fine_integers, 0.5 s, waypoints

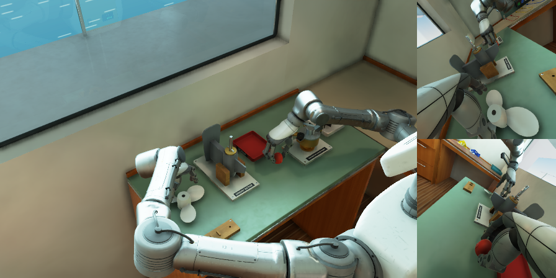R 590 -116 67, 0 0 -100, 27 96 -1, 28, tips 15 29 134, 27 73 135, 7 73 135, -11 46 60. L 660 266 83, 0 0 -100, -29 96 0, 104, tips 9 10 133, 25 -112 135, 7 -112 135, -11 -44 71. Camera -140 721 1123, 61 -43 -66, -59 -80 -2
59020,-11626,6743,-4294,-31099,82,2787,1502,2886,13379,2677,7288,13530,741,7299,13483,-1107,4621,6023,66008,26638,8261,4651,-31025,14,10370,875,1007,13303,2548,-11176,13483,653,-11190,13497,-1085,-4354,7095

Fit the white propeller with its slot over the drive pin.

59048,-11681,6723,-4295,-31099,82,1347,1102,4386,12979,2574,6640,13327,682,6401,13184,-1105,4625,6015,66007,26638,7261,4652,-31025,16,7506,1174,-612,13410,2540,-9432,13578,648,-9453,13573,-1084,-4353,7104
